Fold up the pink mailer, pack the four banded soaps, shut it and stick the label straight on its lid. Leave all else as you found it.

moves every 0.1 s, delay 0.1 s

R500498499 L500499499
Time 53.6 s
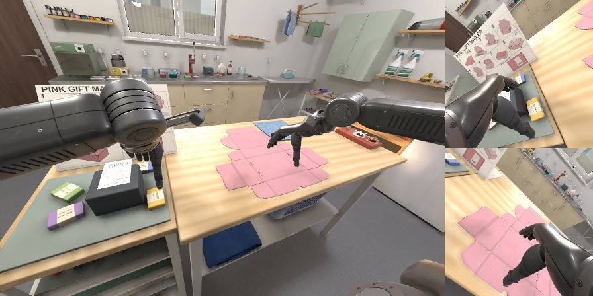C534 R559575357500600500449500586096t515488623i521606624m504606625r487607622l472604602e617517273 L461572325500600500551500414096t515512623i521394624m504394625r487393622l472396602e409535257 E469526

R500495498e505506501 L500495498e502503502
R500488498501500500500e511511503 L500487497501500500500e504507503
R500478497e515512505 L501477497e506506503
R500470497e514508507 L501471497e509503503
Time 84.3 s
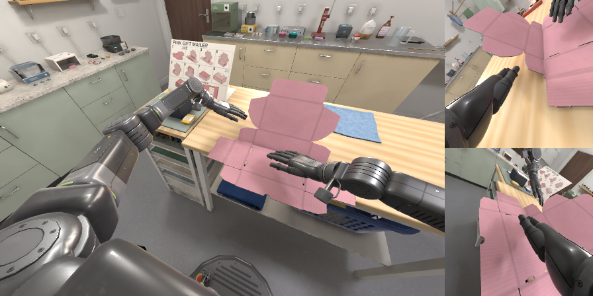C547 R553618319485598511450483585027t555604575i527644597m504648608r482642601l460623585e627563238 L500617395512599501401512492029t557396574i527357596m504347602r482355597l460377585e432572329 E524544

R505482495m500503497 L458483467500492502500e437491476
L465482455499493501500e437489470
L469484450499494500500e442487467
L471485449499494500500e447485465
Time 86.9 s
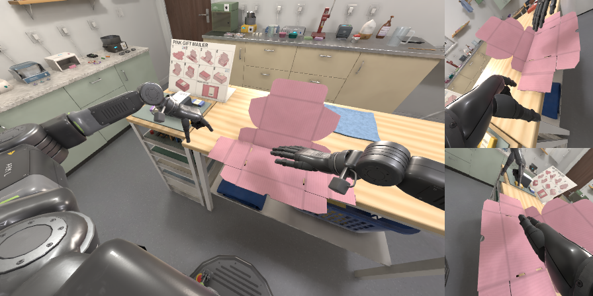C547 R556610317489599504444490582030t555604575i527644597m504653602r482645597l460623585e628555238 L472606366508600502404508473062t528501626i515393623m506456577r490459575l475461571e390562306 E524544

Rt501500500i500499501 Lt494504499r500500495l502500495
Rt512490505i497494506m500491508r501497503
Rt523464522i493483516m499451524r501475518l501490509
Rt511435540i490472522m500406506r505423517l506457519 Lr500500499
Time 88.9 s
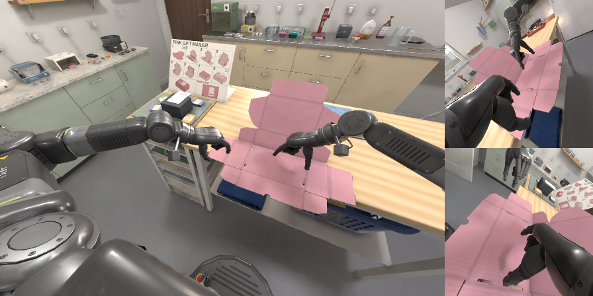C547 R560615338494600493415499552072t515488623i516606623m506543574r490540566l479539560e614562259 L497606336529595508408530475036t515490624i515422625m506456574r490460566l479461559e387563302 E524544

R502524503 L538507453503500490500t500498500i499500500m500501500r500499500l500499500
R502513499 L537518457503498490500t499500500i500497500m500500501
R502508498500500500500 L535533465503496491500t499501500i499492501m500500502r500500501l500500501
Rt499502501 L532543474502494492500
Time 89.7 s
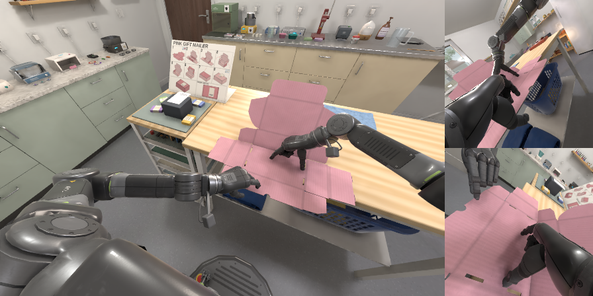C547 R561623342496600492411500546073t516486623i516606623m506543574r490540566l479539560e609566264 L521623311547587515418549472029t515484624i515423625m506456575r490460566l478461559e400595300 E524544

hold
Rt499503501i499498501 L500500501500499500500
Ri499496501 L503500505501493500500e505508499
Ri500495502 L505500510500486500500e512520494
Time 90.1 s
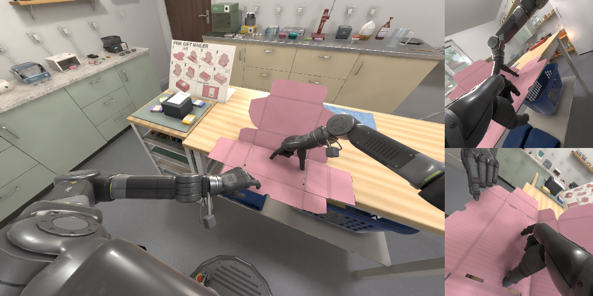C547 R561623342496600492411500546073t515487623i515606623m506543574r490540566l479539560e609566264 L521623311548587516418550472029t515484624i515423625m506456575r490460566l478461559e400595300 E524544

Rt499504501i500494501 L507499513500481500500
Ri500493502 L507499515500480501500
Ri500493502 L507499515500480501500
Ri500492502 L507499515500480500500
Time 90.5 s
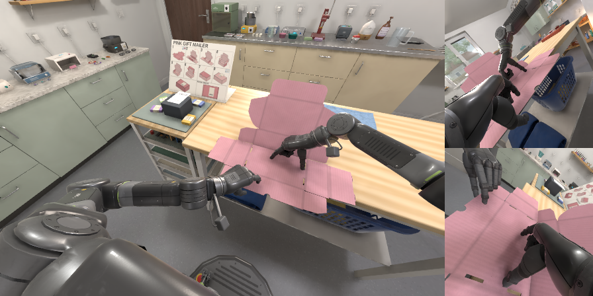C547 R561623341496600493411500546073t515486623i515605624m506543574r490540566l479539560e609566264 L522623315544587524424550458029t515484624i515423625m506456575r490460566l478461559e405604297 E524544

Rt499505502i500490503 L506492510500485501500
Rt499506502i500490503 L504483507499492502500t500498500
Ri500489503 L505476508498498503500
Ri501489503 L506474510497500504500t500495500
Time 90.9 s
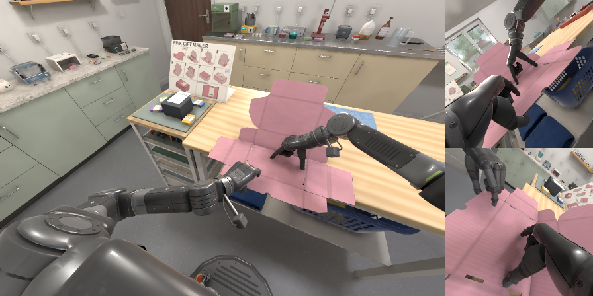C547 R560623342495600493411499546072t515486622i515604624m506543574r490540566l479539560e609566264 L524622320537587532435549442032t515487624i515423625m506456575r490460566l478461559e414612296 E524544

Rt499507502 L508474514497501504500t500493500
Ri501489503 L510474517497501504500t500491500
L511479521497501504500t500489499
Rt499508502i502489502 L513482524497501504500t500489499
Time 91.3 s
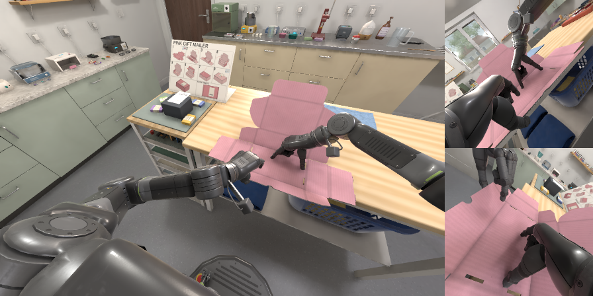C547 R561622342495600493411499546072t515486622i514602625m506543574r490540566l479539560e609566264 L526612324532590528433543440035t515489625i515423625m506456575r490460566l478461559e421609304 E524544

Ri502490502 L513487526497501504500t500488499e517485522
Ri502491502 L514491528498500503500t500489499e516486519
Rt499509502 L514497529498500503500t500488499
Ri502490503 L514503528498500502500
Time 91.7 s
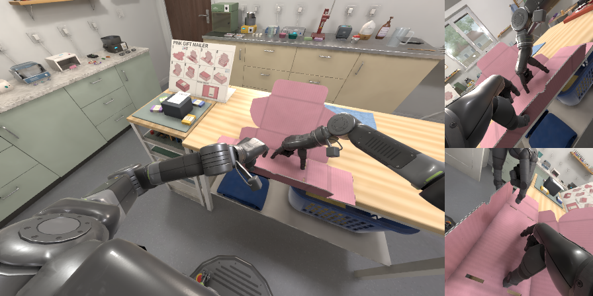C547 R561622342495600493411499546071t515486622i514602624m506543574r490540566l479539560e609566264 L530607333528593525431537438031t515486624i515423625m506456575r490460566l478461559e427604312 E524544

Ri503489503 L512507525499501502500
L510509520499501501500
L508509515
Rt499507501 L506508511500500501500
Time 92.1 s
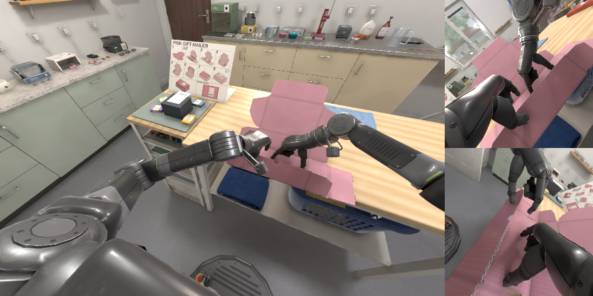C547 R561622342495600493411499546071t515487622i515602625m506543574r490540566l479539560e609566264 L534610342525594522430533437028t515483624i515423625m506456575r490460566l478461559e431602314 E524544

Rt499506501
hold
L498497495501500499500
L494490486502501498500
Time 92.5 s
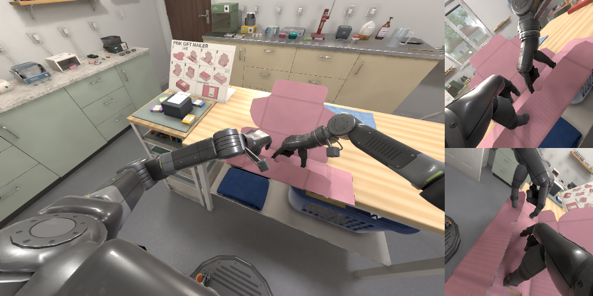C547 R561622342495600493411499546070t514488622i516602625m506543574r490540566l479539560e609566264 L535611344524595522429532437029t515483624i515423625m506456575r490460566l478461559e432602315 E524544

L490484478503501497500t500493500
Ri501490502 L488480475503501497500t500497500i500499500
L485473480501504499500t500506500i500493500
L481468487500508502500t499515500i500488500
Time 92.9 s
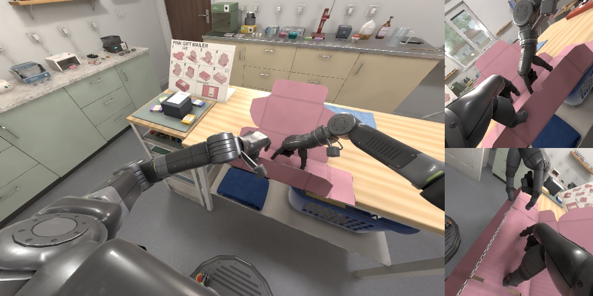C547 R561622342495600493411499546070t515487622i516601625m506543574r490540566l479539560e609566264 L532606337526593524430536438023t515478624i515423625m506456575r490460566l478461559e429602313 E524544

Ri500490502 L474474492500513505500t499524500i500484500
L468488492499517507500t500525500i501486501
L465498491499519508500t501519499i501486499
L464501491499520508500t501512498i501488498
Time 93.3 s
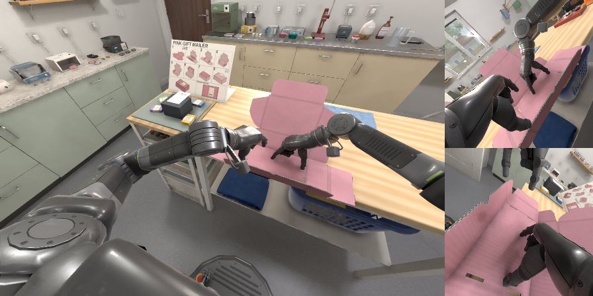C547 R561622342495600493411499546070t515487622i516601625m506543574r490540566l479539560e609566264 L522598333525595520421532448054t514500625i515406626m506456575r490460566l478461559e420594315 E524544

L464501490499520508500i500493498
L464501491498519508500t500503499
L465501491498519507500
Ri500490502 L465502491498519507500
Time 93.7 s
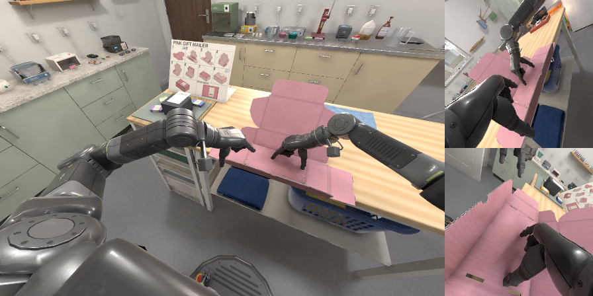C547 R561622342495600493411499546070t515487622i516601625m506543574r490540566l479539560e609566264 L509599329519597514407523470071t515512623i516395624m506456575r490460566l478461559e404584311 E524544

L465502491499519508500
L467501491499518508500
L477500494499513506500
L489500497
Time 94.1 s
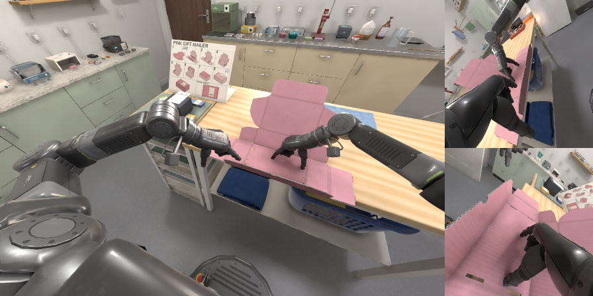C547 R561622342495600493411499546069t515487622i515601625m506543574r490540566l479539560e609566264 L495599325512599509401513493072t515512623i515395624m506456575r490460566l478461559e392574305 E524544

L499500499
hold
hold
hold
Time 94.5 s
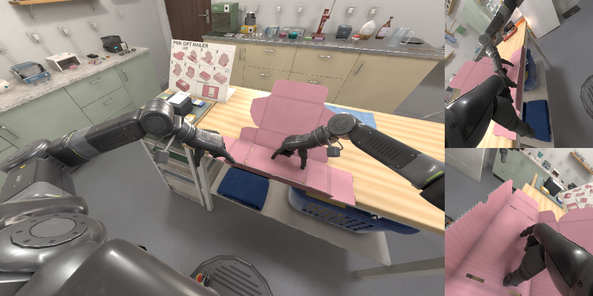C547 R561622342495600493411499546069t515488622i515601625m506543574r490540566l479539560e609566264 L492599324510599507401511499072t515512623i515395624m506456575r490460566l478461559e391572304 E524544

hold
Rt500505501 L502500501
L503501501
hold
hold
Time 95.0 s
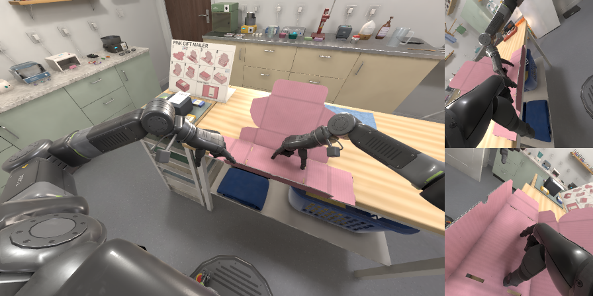C547 R561622342495600493411499546069t515488622i515601625m506543574r490540566l479539560e609566264 L493600325510599507401511499072t515512623i515395624m506456575r490460566l478461559e391573305 E524544

hold
L497513508500504501500
L494528516500507501500
L492538522500510502500
L492539523500510502500
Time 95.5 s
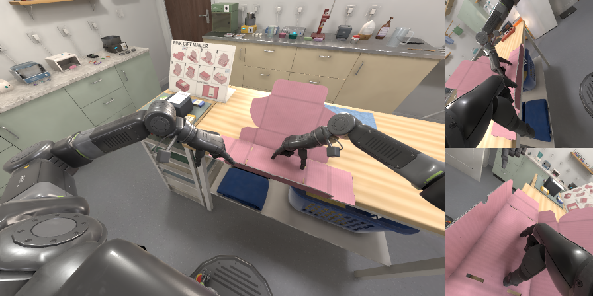C547 R561622342495600493411499546069t515488622i515601625m506543574r490540566l479539560e609566264 L492604327510599507401510503072t515512623i515395624m506456575r490460566l478461559e391574304 E524544

Rt501504501 L491539522500510502500
R502509497 L493536522500509502500
L499519526
Ri501491502 L508500529e519508515
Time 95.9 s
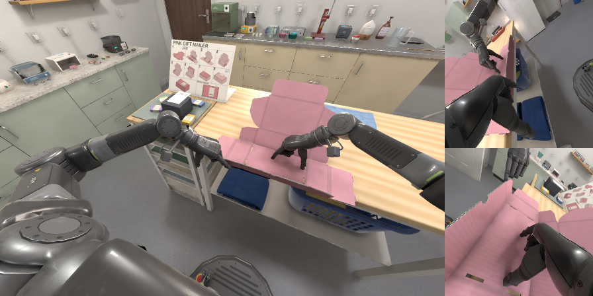C547 R561622342495600493411499546069t515488622i515601625m506543574r490540566l479539560e609566264 L488619336508600505401507515072t515512623i515395624m506456575r490460566l478461559e393579304 E524544

L516488529
L521487525501500500500
L525489520501501500500
L528491515
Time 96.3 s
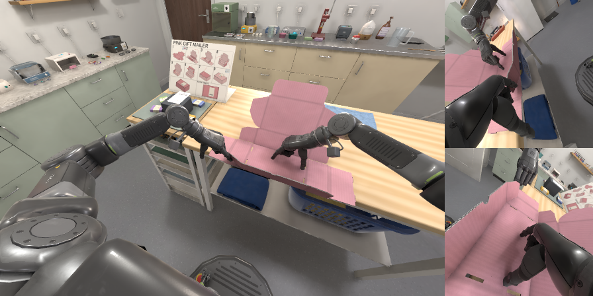C547 R561622342495600493411499546069t515488622i515601625m506543574r490540566l479539560e609566264 L492618346508600505402507518071t515512623i516395624m506456575r490460566l478461559e401582310 E524544

L532492509500503500500i499499499
L533494503500505500500
L532496496500506500500i499497499
L531499490500506500500i499496499
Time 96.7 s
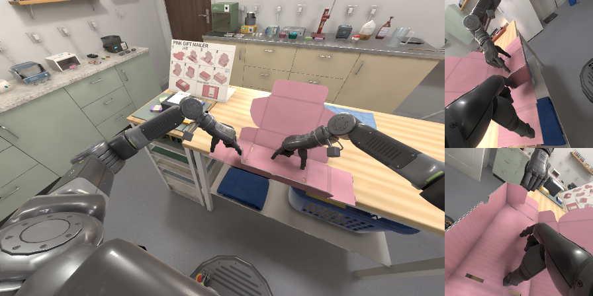C547 R561622342495600493411499546069t515488623i516601625m506543574r490540566l479539560e609566264 L503615350508600505403507522070t515512623i516397624m506456575r490460566l478461559e413585317 E524544

L527501484500506500500i499497499
L523503479501506500500
L516505475501505500500i500498499
Ri500491502 L510506475
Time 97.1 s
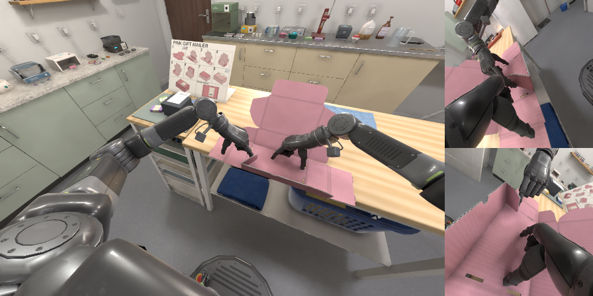C547 R561622341495600493411499546069t515488623i516601625m506543574r490540566l479539560e609566264 L512616346508600504404507528072t515512623i514395624m506456575r490460566l478461559e421587320 E524544

L495502493500495500500
Rt500504501 L481496512500487500500
L469493522500484500500
L466496517500487499500i501500500
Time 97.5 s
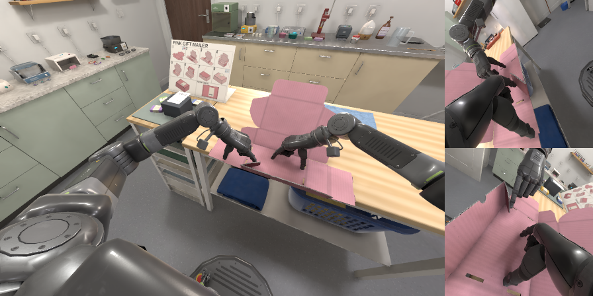C547 R560622342495600493411499546069t515488623i515601625m506543574r490540566l479539560e609566264 L514617341508600505404507528073t515512623i514393623m506456575r490460566l478461559e418588318 E524544

L464500507500490500500i501501501e465488485
L465503499500491500500
Ri500491502 L476503496
hold
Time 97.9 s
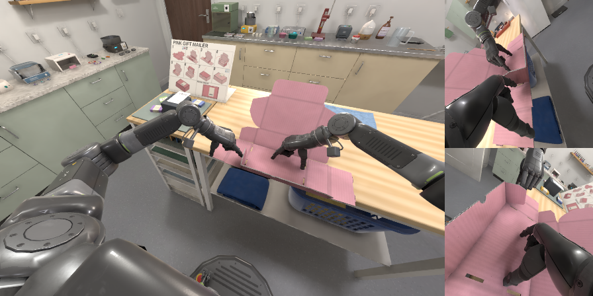C547 R561622341495600493411499546069t515488622i515600625m506543574r490540566l479539560e609566264 L500616346508599507401507510072t515512623i515393623m506456575r490460566l478461559e406584313 E524544

Li500501500
hold
hold
L497500521500499500500
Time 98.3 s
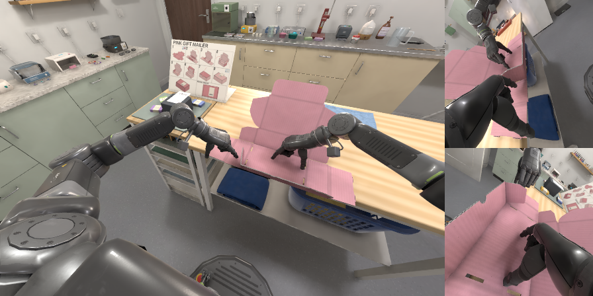C547 R561622341495600493411499546069t515488622i515600625m506543574r490540566l479539560e609566264 L497617345508599507401507508072t515512623i515395624m506456575r490460566l478461559e403583311 E524544

L493501542500498500500
Ri501491502 L492502557500497500500
L494503558
L502503557
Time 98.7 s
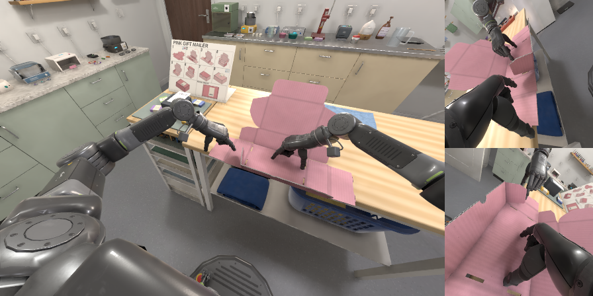C547 R561622341495600493411499546069t515488622i515600625m506543574r490540566l479539560e609566264 L495617358508599506400507506072t515512623i515395623m506456575r490460566l478461559e407584314 E524544

L511503556500501500500
L522505552501504501500
L529507545501507501500
L535511528501513501500
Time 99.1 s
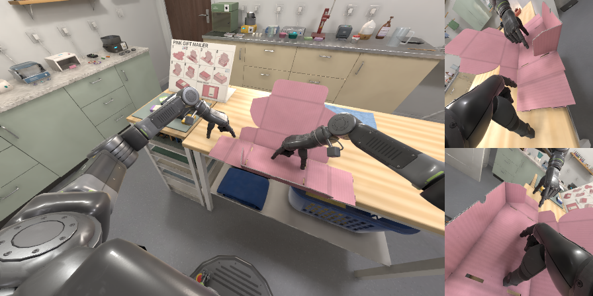C547 R561622341495600493411499546069t515488622i515600625m506543574r490540566l479539560e610566264 L497619379508600505401508507072t515512623i515395623m506456575r490460566l478461559e423584322 E524544

L534512509501516500500
L519502490501512500500
L502490478501505500500
L494483469501496500500t500495502e461506490
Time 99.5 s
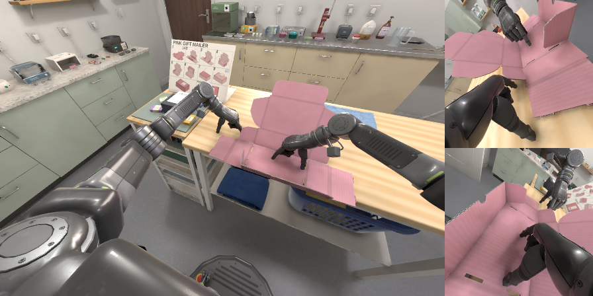C547 R561622341495600493411499546069t516488623i516600625m506543574r490540566l479539560e609566263 L507622386508600505403507522075t516516622i515397624m506456575r490460566l478461559e441581328 E524544

L494480465501488500500t500498501i501498500e454505487
L501483462500483500500e458504486
L509486460499480500500
L517488462499479500500t500501500
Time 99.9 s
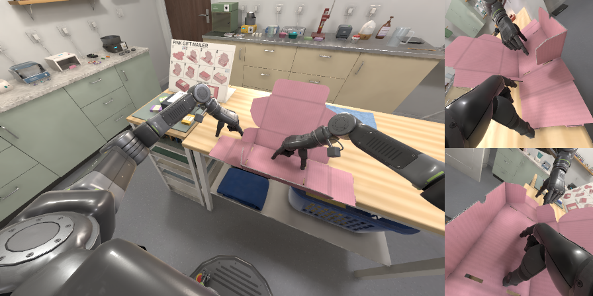C547 R561622341495600493411498546069t516487622i515600625m506543574r490540566l479539560e610566263 L506616373508599507401507512072t515512623i515394623m506456575r490460566l478461559e426584323 E524544

Rt499505501 L523490465500479500500
L528494470500479499500
L532498475500479499500
L534503482499482500500i500499499
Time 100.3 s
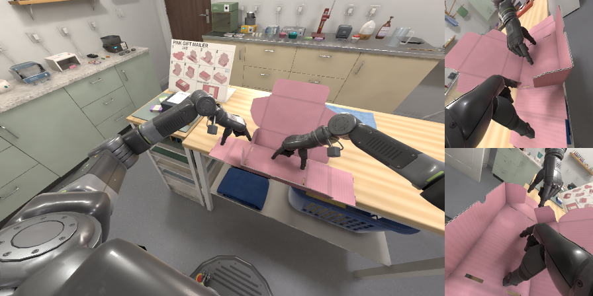C547 R561622341495600493411498546069t515488622i515600625m506543574r490540566l479539560e609566264 L513613361506599509401507484072t515512623i515395624m506456575r490460566l478461559e420585321 E524544

L534506489500485500500
L531510499
L527512506500496500500
L519510509i500499500
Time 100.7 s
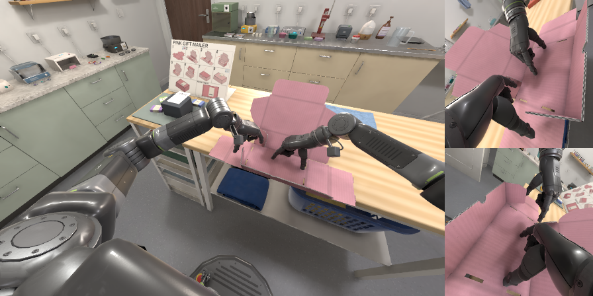C547 R561622341495600493411499546069t515488623i515600625m506543574r490540566l479539560e609566264 L525615356504599509407507465072t515513623i515395623m506456575r490460566l478461559e429588322 E524544

L512506507500500500500i500502500
L505503504i500503501
Li500504501
Li500505502
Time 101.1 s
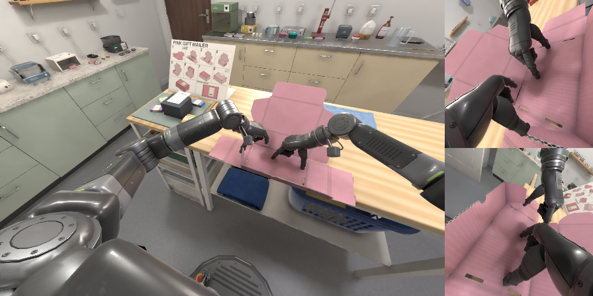C547 R561622341495600493411499546069t515488623i515600625m506543574r490540566l479539560e609566264 L531618359504600509407507465071t515513623i515396624m506456575r490460566l478461559e435589323 E524544

L496498500500501500500i500505502
L480491499500505500500i501505501
L461485499500511500500
L452486507500516500500i500502500
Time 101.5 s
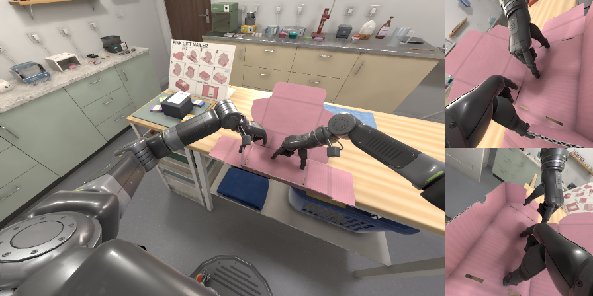C547 R560622341495600493411499546069t515488623i515600625m506543574r490540566l479539560e609566264 L529617359504600509406507467068t515513623i515402626m506456575r490460566l478461559e432589323 E524544

L456493517500520500500i499494499
L464501528500521500500i499491498
L473506532499520500500
L484505523499513500500i500496499
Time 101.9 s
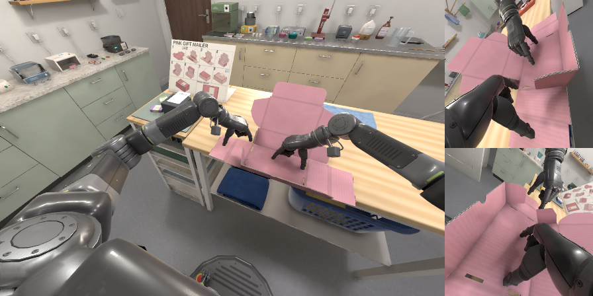C547 R561622342495600493411499546069t515488623i515600625m506543574r490540566l479539560e609566264 L513614364506599508401507489070t515513623i515399625m506456575r490460566l478461559e422585321 E524544

L494502511
L499499502501501500500i500499500
hold
Rt498505501
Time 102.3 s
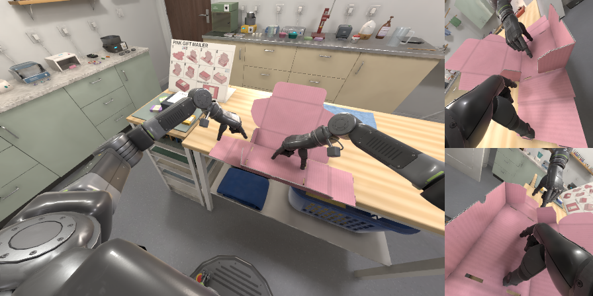C547 R561622341495600493411499546069t516488623i515600625m506543574r490540566l479539560e609566264 L508616370507600507400507501072t515513623i515394624m506456575r490460566l478461559e423584322 E524544

L499499498
L483497490501500499500
L464494480502500497500
L449491473502500496500
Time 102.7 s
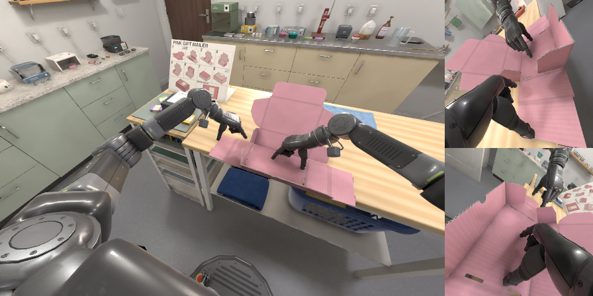C547 R560622341495600493411499546069t515488623i515600625m506543574r490540566l479539560e609566264 L507615369508599507400508501072t515513623i515394624m506456575r490460566l478461559e421584321 E524544

Rt498505500 L447491471502500496500e440484467
L447491472502500496500
L447492472503500496500
Rt498505501 L447500475503500494500
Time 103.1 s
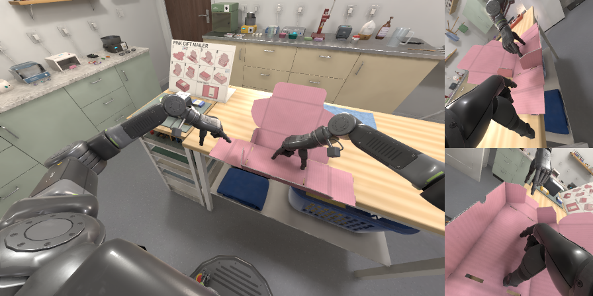C547 R561622342495600493411499546069t515488622i515600625m506543574r490540566l479539560e610566264 L488613360513599511401513501072t515513623i515394624m506456575r490460566l478461559e399579310 E524544

L449510481503500491500
L456526494502498487500
L465539505502496485500
L482551512502495484500
